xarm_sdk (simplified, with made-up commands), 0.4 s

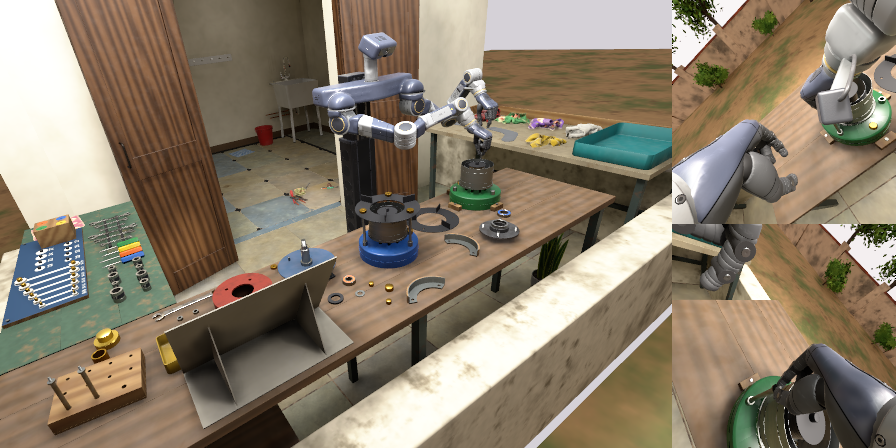R 458 288 202, 0 0 -100, 87 50 0, 0, tips 15 38 125, 16 55 126, 7 43 68, -10 41 61, -21 40 55. L 370 411 293, 0 0 -100, -100 9 0, 16, tips 15 -25 124, 15 -68 126, 6 -44 75, -10 -40 66, -22 -39 60. Base. Camera 1525 -1145 782, -76 45 -47, 54 83 -9
right.set_servo_cartesian([458.4, 287.8, 202.4, 179.9, -0.2, 120.0])
right.set_gripper_position(0)
right.move_thumb(15.2, 38.4, 124.6)
right.move_index(16.3, 54.5, 125.7)
right.move_middle(6.7, 43.4, 68.5)
right.move_ring(-9.6, 40.6, 61.0)
right.move_little(-21.2, 40.3, 54.8)
left.set_servo_cartesian([369.5, 410.7, 293.4, 179.7, -0.2, -95.2])
left.set_gripper_position(143)
left.move_thumb(14.7, -25.0, 124.1)
left.move_index(15.4, -68.5, 125.6)
left.move_middle(6.3, -43.7, 74.5)
left.move_ring(-9.9, -40.3, 66.2)
left.move_little(-21.5, -38.8, 59.7)
base.move(0.0, 0.0, 0.0)

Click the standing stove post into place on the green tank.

right.set_servo_cartesian([457.6, 287.7, 189.2, 179.9, -0.2, 120.0])
right.set_gripper_position(4)
right.move_thumb(16.1, 44.7, 122.7)
right.move_index(17.3, 48.6, 123.8)
right.move_middle(6.6, 43.3, 67.9)
right.move_ring(-9.7, 41.5, 60.0)
right.move_little(-21.0, 40.3, 54.3)
left.set_servo_cartesian([369.1, 410.4, 293.7, 179.7, -0.1, -95.2])
left.set_gripper_position(139)
left.move_thumb(14.9, -25.0, 124.1)
left.move_index(15.3, -68.4, 125.6)
left.move_middle(6.3, -43.9, 74.6)
left.move_ring(-9.9, -40.3, 66.4)
left.move_little(-21.1, -38.8, 59.5)
base.move(0.0, -0.1, 0.0)
